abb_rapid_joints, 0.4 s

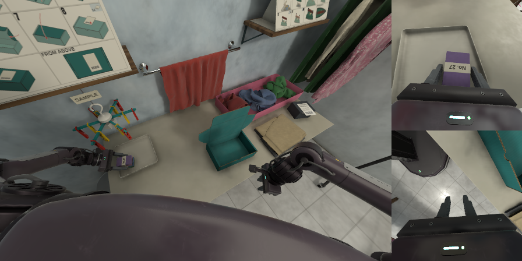R joints 37 68 -65 123 -78 -28 49, 313 -256 127, 0 1 -100, 100 -3 0, 30. L joints 16 75 -70 62 -22 55 19, 333 467 34, 28 -69 -67, -92 -39 1, 69. Torso joints 802. Base. Head 10 55. Camera 125 14 762, 56 10 -82, 17 -99 0
T_ROB_R: MoveAbsJ [37.2,67.6,-64.7,122.5,-77.9,-28.1,49.3], vmax, fine, tool0;
T_ROB_R: g_MoveTo 30.3;
T_ROB_L: MoveAbsJ [16.4,75.0,-70.2,62.4,-22.0,55.0,19.0], vmax, fine, tool0;
T_ROB_L: g_MoveTo 68.8;
Set_torso [801.5];
Set_base [0.0,0.0,0.0];
Set_head [9.9,55.0];

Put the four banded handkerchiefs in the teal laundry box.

T_ROB_L: MoveAbsJ [18.4,77.8,-71.0,68.9,-25.4,43.7,19.5], vmax, fine, tool0;
Set_base [0.0,-0.1,0.0];
Set_head [9.8,55.0];
